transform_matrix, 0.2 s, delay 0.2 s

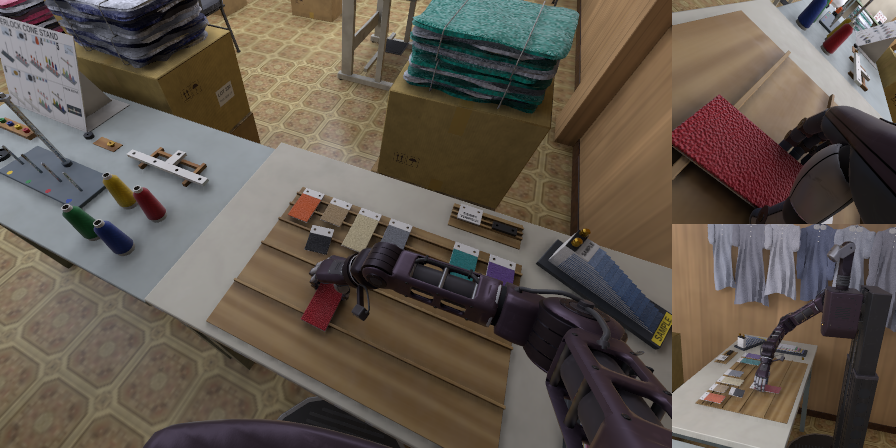R 383 102 801, 0 0 -100, 19 98 0, 54, tips 12 7 105, 18 73 105, 3 73 105, -11 74 102, -23 69 91. Base. Head 15 54. Camera 121 18 1438, 56 15 -81, 26 -96 0
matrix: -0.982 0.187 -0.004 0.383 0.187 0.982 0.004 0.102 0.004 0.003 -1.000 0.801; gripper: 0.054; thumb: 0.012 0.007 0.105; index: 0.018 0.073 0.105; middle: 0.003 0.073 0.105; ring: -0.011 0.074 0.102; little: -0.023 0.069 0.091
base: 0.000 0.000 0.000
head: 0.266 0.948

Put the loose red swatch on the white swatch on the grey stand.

matrix: -0.982 0.187 -0.003 0.378 0.187 0.982 0.004 0.046 0.004 0.004 -1.000 0.848; gripper: 0.039; thumb: 0.013 0.020 0.104; index: 0.018 0.067 0.105; middle: 0.003 0.069 0.105; ring: -0.010 0.072 0.102; little: -0.024 0.069 0.091
